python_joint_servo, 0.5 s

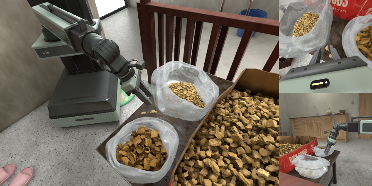R joints -39 60 19 -70 135, 522 478 91, 7 45 -89, 99 -17 -1, 36. Torso joints 269. Camera 956 472 582, -69 -5 -72, 6 99 -12
arm.servo_j([-0.673, 0.060, 0.336, -1.225, 2.358])
arm.gripper.move(0.036)
torso.move(0.269)

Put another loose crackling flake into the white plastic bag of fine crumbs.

arm.servo_j([-0.675, 0.061, 0.331, -1.226, 2.362])
torso.move(0.251)
